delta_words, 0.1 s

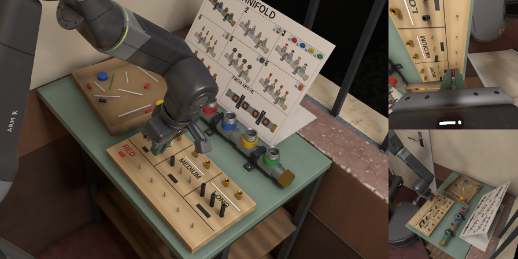R -31 730 647, -27 95 16, -73 -10 -68, 8. Base. Camera 855, 5 72 70, 100 -7 0

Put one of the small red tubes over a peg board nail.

R right 27 down 4 near 42 tipaway 6 ccw 2 tipleft 5 close 8 B500500500
